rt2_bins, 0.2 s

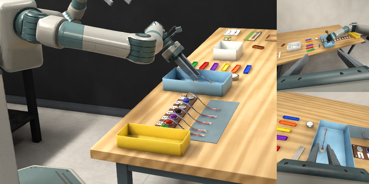R 679 -444 839, 43 -54 -73, -78 -63 0, 33. L 565 -4 1121, 27 -80 -54, -92 -38 11, 128. Camera -455 -1968 1492, 45 82 -35, 86 -50 -5

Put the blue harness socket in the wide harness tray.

0 121 122 159 128 128 127 175 128 128 128 128 128 128 0
